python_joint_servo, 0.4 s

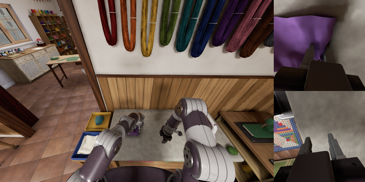R joints 7 18 49 101 24 11 -121, 375 -206 1015, 3 7 -100, 100 0 3, 45. L joints -26 75 28 36 -16 37 32, 547 3 876, 12 11 -99, -9 -99 -12, 27. Torso joints 892. Base. Camera 40 9 1781, 78 0 -63, 0 -100 1
right.servo_j([0.130, 0.321, 0.850, 1.760, 0.417, 0.198, -2.113])
right.gripper.move(0.045)
left.servo_j([-0.447, 1.317, 0.495, 0.628, -0.271, 0.653, 0.565])
left.gripper.move(0.027)
torso.move(0.892)
base.move(0.000, 0.000, 0.000)

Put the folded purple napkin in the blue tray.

right.servo_j([0.129, 0.323, 0.847, 1.759, 0.415, 0.199, -2.109])
left.servo_j([-0.466, 1.358, 0.467, 0.594, -0.352, 0.718, 0.634])
left.gripper.move(0.018)
